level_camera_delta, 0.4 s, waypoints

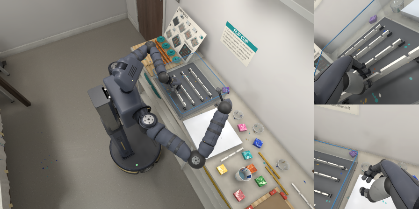R 392 1056 607, -28 89 36, 91 12 40, 18, tips 15 30 124, 23 63 126, 6 63 126, -10 40 66, -21 39 60. L 140 1207 825, 0 100 0, -89 0 -47, 2, tips 15 -38 124, 25 -54 126, 7 -55 125, -10 -43 56, -22 -42 50. Base. Camera 1274, 0 87 50, 100 0 0

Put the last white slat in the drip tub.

R500500500500500500501t500500500i500500500m500500500r500500500l500500500 L500510500500500499498t501489497i498504498m499505498r500500500l501501501 B500500500
